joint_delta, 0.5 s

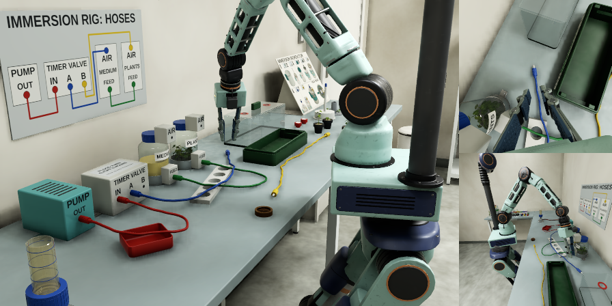R joints 14 33 -29 107 10 27 23, 441 -379 95, 12 -33 -94, -93 -36 1, 26. Torso joints 368. Base. Camera 111 1126 495, 20 -94 -29, -98 -21 -1

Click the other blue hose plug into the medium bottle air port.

R533560497424519515520500 B500500500
